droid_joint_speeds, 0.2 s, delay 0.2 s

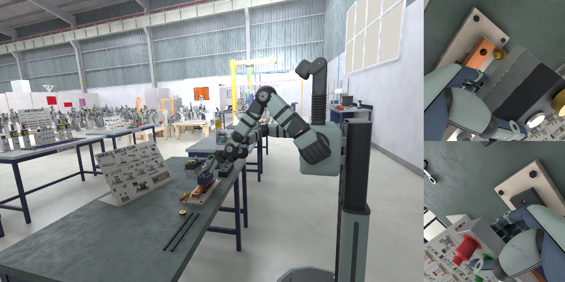R joints 92 17 81 96 49 61 146, 634 -17 146, 97 8 23, 23 5 -97, 40, tips 12 13 104, 18 66 105, 4 66 105, -10 67 102. L joints 144 -6 6 115 11 24 -167, 610 206 176, 100 9 2, -1 -2 100, 77, tips 16 -1 106, 16 -91 103, 2 -89 105, -11 -90 102. Torso joints 719. Base. Camera 95 1167 518, 40 -90 -19, -92 -40 -6

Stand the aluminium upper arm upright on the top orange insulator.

[-0.11, 0.04, 0.18, 0.22, 0.38, 0.19, 0.24, 0.49, 0.000, 0.000, 0.000, 0.000, 0.000, 0.000, 0.000, 0.000, 0.000, 0.000, 0.000, 0.000, 0.09, -0.02, 0.03, 0.20, 0.03, 0.11, 0.06, 0.24, 0.000, 0.007, 0.000, 0.000, 0.000, 0.000, 0.000, 0.000, 0.000, 0.000, 0.000, 0.000, 0.000, 0.000, 0.000, 0.00]
